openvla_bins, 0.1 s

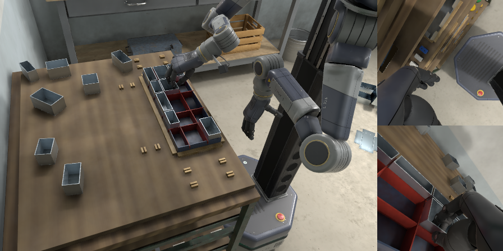R -44 -148 1054, -32 57 76, -92 2 -39, 2, tips 13 39 124, 24 55 126, 6 58 126, -10 43 56, -22 42 51. L 264 -6 1026, 59 57 57, 80 -51 -32, 96, tips 15 12 123, 21 -106 124, 4 -106 125, -13 -107 122, -28 -104 102. Base. Camera 1576, 6 -71 -70

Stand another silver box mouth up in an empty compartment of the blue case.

127 123 123 128 128 128 54 128 125 128 128 130 128 128 129 128 128 128 129 128 128 129 128 128 128 128 128 128 255 128 128 128 128 128 128 128 128 128 128 128 128 128 128 128 128 128 128
